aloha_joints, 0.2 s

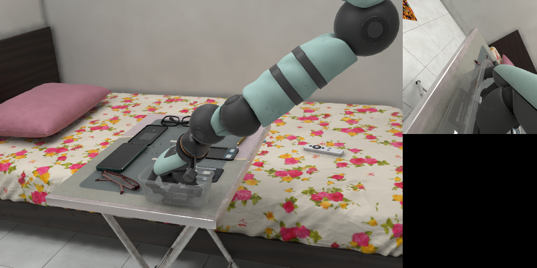R joints -98 -27 90 33 -28 -9, 110 221 13, 33 -9 -94, 27 96 0, 32, tips 16 14 111, 24 78 112, 5 44 66, -12 42 58, -28 40 53. Torso joints 278. Base. Camera -760 -7 521, 91 17 -38, 16 -98 -6
[-1.704, -0.476, 1.578, 0.579, -0.488, -0.154, 0.33, 0.016, 0.014, 0.111, 0.024, 0.078, 0.112, 0.005, 0.044, 0.066, -0.012, 0.042, 0.058, -0.028, 0.040, 0.053, 0.278, 0.000, 0.000, 0.000]

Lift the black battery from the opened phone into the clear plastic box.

[-1.706, -0.476, 1.577, 0.581, -0.487, -0.154, 0.37, 0.016, 0.012, 0.115, 0.024, 0.081, 0.116, 0.005, 0.044, 0.066, -0.012, 0.042, 0.058, -0.027, 0.040, 0.053, 0.278, 0.000, 0.000, 0.000]
